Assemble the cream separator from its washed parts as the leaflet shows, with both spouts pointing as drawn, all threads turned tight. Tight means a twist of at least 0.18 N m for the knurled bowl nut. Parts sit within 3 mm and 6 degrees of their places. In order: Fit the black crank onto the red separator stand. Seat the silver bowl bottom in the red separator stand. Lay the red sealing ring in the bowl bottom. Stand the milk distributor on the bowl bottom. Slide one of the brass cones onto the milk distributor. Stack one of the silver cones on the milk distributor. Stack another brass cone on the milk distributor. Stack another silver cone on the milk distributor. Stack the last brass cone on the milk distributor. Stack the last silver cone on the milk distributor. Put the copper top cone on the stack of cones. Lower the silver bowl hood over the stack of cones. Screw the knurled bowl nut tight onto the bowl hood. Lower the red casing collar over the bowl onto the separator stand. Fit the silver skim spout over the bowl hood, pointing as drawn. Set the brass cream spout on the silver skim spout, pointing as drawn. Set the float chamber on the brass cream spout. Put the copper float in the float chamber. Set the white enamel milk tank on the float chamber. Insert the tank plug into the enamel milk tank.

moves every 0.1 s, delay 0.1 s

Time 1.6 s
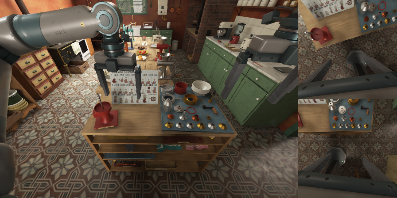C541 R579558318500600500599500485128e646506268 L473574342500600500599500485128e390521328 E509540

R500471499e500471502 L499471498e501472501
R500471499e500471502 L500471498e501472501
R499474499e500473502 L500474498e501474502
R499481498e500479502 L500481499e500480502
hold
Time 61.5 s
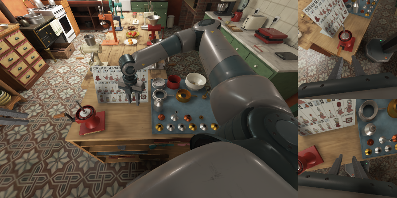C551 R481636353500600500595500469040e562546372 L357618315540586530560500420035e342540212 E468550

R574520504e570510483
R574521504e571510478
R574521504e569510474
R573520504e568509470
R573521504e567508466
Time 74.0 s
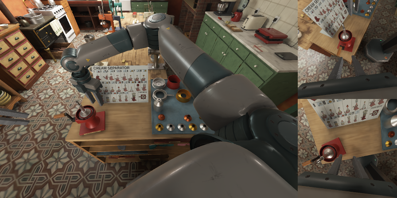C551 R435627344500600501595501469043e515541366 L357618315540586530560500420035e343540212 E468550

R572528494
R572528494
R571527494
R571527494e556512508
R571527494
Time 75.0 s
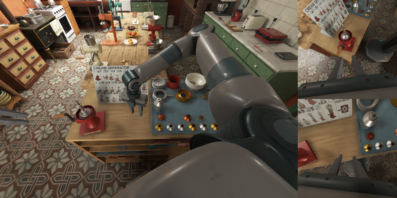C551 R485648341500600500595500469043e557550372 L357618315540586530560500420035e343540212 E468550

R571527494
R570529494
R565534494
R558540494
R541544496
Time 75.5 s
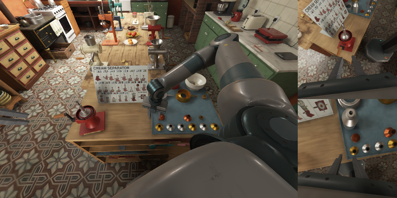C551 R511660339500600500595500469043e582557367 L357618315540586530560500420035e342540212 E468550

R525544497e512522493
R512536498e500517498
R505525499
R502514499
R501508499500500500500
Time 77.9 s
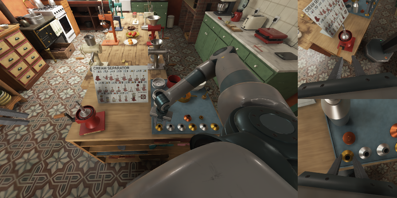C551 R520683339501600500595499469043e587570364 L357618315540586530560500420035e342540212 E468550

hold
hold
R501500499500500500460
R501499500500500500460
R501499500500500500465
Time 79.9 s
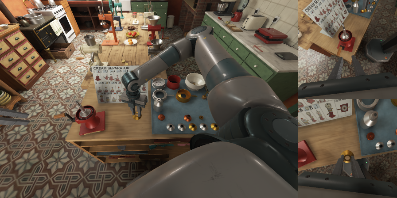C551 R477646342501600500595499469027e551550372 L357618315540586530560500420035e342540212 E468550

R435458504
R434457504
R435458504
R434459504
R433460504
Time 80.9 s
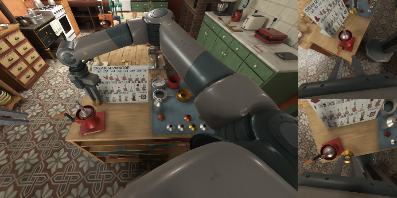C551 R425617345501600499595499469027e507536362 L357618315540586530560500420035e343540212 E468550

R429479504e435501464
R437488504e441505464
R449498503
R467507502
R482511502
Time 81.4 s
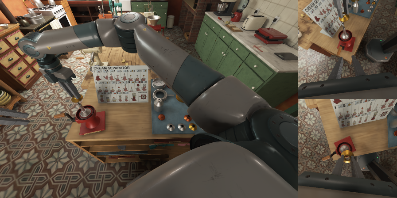C551 R401613346501600499595499469027e486537350 L357618315540586530560500420035e343540212 E468550

R494510501
hold
R501503500
hold
hold
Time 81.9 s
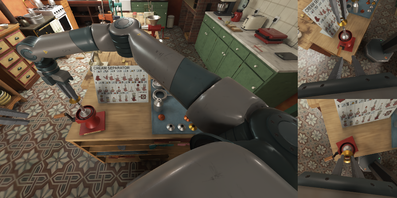C551 R399616347500600500595499469027e484539348 L357618315540586530560500420035e343540212 E468550

hold
hold
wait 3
R503498499
R504498499
hold
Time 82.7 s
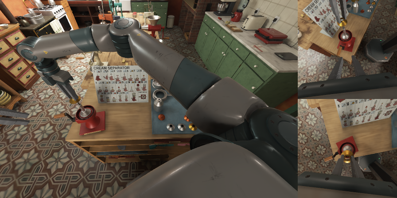C551 R399616347501600500595499469027e484539349 L357618315540586530560500420035e343540212 E468550

hold
hold
hold
R502510499
R502522498
R502533498
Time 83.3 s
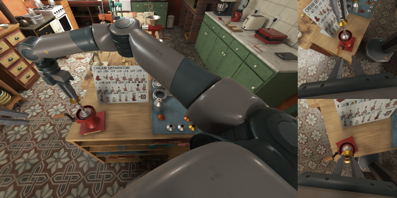C551 R399618347500600500595499469027e484541349 L357618315540586530560500420035e343540212 E468550

R502537499
R502532500
R502525499
R502521499
R502522499
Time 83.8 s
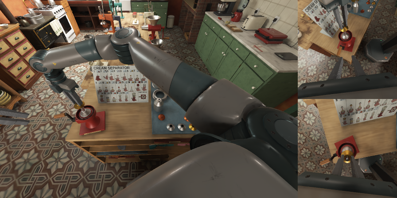C551 R400630347501600500595499469027e484548349 L357618315540586530560500420035e343540212 E468550

R502531499
R502538500
R502537500
R501529500
R502517500
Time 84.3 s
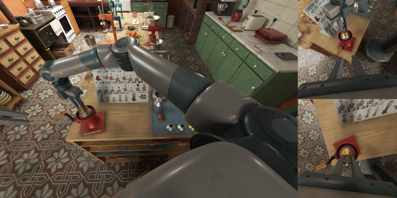C551 R400641347501600500595499469027e483554348 L357618315540586530560500420035e343540212 E468550

R502509499
R502503499
hold
hold
hold
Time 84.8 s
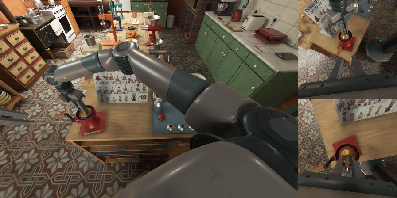C551 R399646347500600500595500469027e482557348 L357618315540586530560500420035e343540212 E468550

R502501499500500500515
hold
hold
hold
R502491500
R502478500
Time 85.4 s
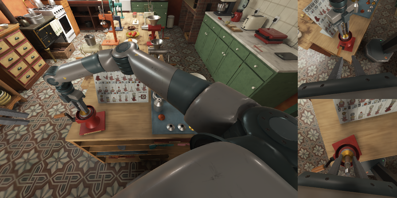C551 R400646346500600500595500469042e483557347 L357618315540586530560500420035e343540212 E468550

R502460500
R502443500
R504433499
R506429499
R518442498
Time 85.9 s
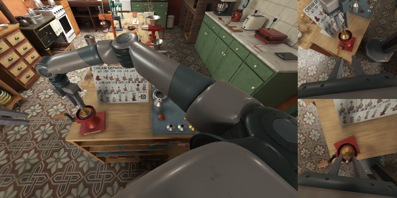C551 R400632347500600500595500469042e484549349 L357618315540586530560500420035e343540212 E468550

R534464497
R551489497e541486526
R564508496e549495530
R571520496
R574526495
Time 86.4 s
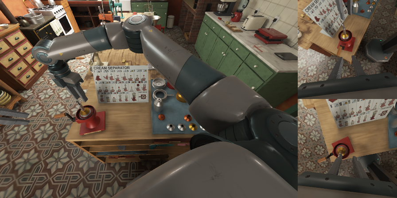C551 R415620346500600500595500469042e501538359 L357618315540586530560500420035e343540212 E468550

R575528494
R575529493
R575528494
R575528494
R575529495e559511514
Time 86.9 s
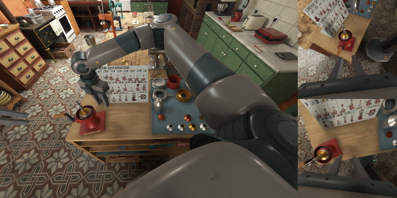C551 R442631344500600500595500469042e524542369 L357618315540586530560500420035e343540212 E468550

R576529494e559512511
R575529494
R575528494
R575528494
R575528494
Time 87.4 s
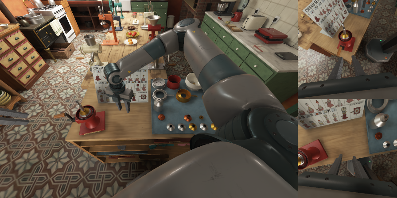C551 R467641343500600500595500469042e543546372 L357618315540586530560500420035e343540212 E468550

R575528495
R575528495e566516492
R574528494e567514489
R574528494e568513485
R574529494e568513481
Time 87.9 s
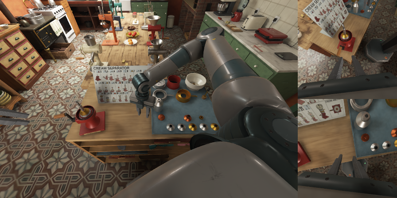C551 R496652341500600500595500469042e569553370 L357618315540586530560500420035e342540212 E468550

R574528494
R574528494
R574528494e573515465
R568530495e566518463
R558532495
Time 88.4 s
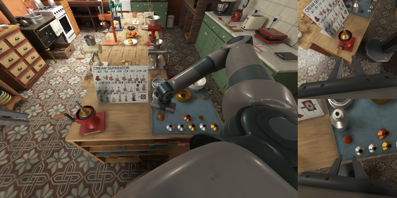C551 R523664340500600500595500469042e597558361 L357618315540586530560500420035e342540212 E468550

R542531496
R525525498
R512518499
R505511499
R502506499
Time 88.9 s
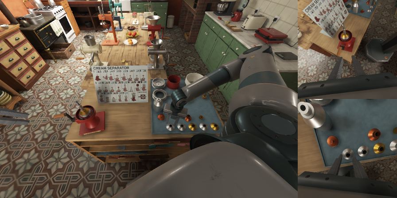C551 R539674339500600500595500469042e611563353 L357618315540586530560500420035e342540212 E468550

hold
hold
hold
hold
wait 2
R499499499
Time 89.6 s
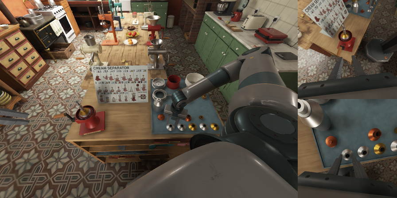C551 R540676339500600500595499469042e611564352 L357618315540586530560500420035e342540212 E468550

R498499499
hold
hold
hold
hold
R501508499
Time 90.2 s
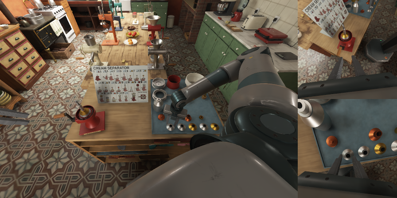C551 R539676339500600500595499469042e610564353 L357618315540586530560500420035e342540212 E468550

R502516499
R502520499
R501518499
R501512500
R501507500
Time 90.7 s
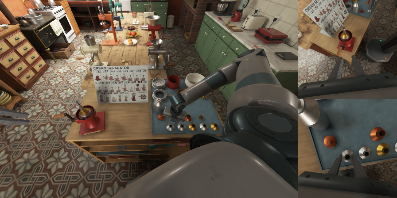C551 R539682339501600500595499469042e608567353 L357618315540586530560500420035e342540212 E468550

R501504499
hold
hold
R500499499500500500460
R500499500500500500460
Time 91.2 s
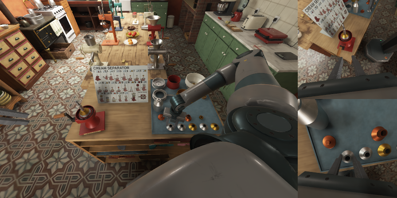C551 R540683339500600500595499469042e608568354 L357618315540586530560500420035e342540212 E468550

R500499500500500500460
R500499500500500500490
R500497499500500500490
R497488499500500500490
R491478499e497491504
R475468500e485489512
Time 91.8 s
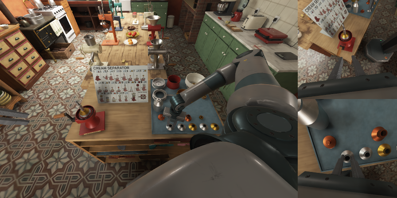C551 R539682339501600500595499469027e608567354 L357618315540586530560500420035e342540212 E468550

R459463501e468489521
R446461503e455488528
R439461503
R437461503
R436461502
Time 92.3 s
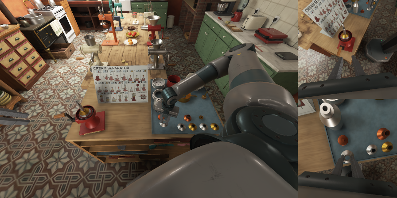C551 R522668340501600500595499469027e593563363 L357618315540587530560500420035e342540212 E468550

R436461502
R436461502e437481521
R436461503
R435461503
R436461503
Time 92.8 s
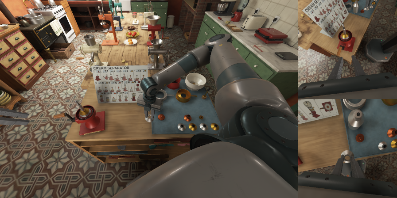C551 R500655341501600500595499469027e574557369 L357618315540587530560500420035e342540212 E468550

R435461503
R436461502
R436461503e440477502 Le500502504
R436461503
R436461503
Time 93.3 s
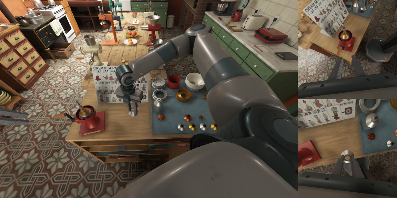C551 R475640343501600499595499469027e551550372 L357618315540586530560500420035e342540212 E468550

R436462502
R435463503
R435465503
R433468503
R432470503
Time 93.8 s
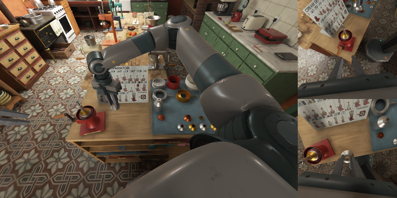C551 R450627344501600499595499469027e529542370 L357619315540586530560500420035e343541211 E468550

R431473503
R430476504
R430478503
R430480504
R432482503
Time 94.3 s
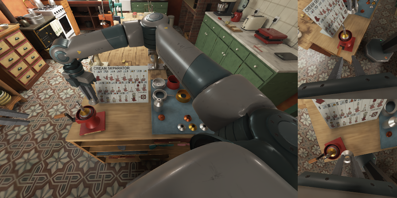C551 R423617346501600499595498469027e505539362 L357619315540586530560500420035e343541212 E468550

R441491503
R454502502
R472509502
R486512501
R496509501501500501500
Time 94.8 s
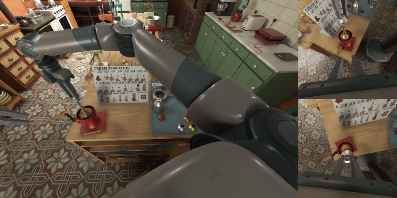C551 R400615347501600499595499469027e485541349 L357619315540586530560500420035e343541212 E468550

R500506500
R501503500
hold
hold
hold
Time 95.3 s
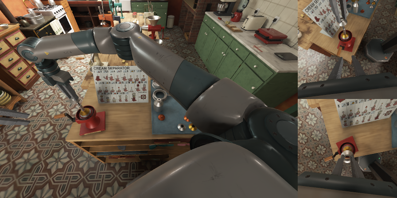C551 R399617347500600500595500469027e484542349 L357619315540586530560500420035e343541212 E468550

hold
hold
hold
hold
R503498499
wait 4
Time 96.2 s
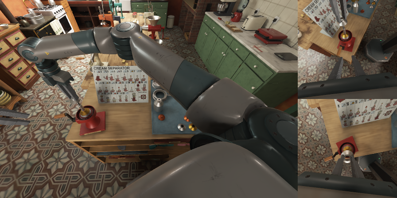C551 R399617347500600500595500469027e485542349 L357619315540586530560500420035e343541212 E468550

R503509499
R503521499
R504533499
R503538499
R502533499
R502525499
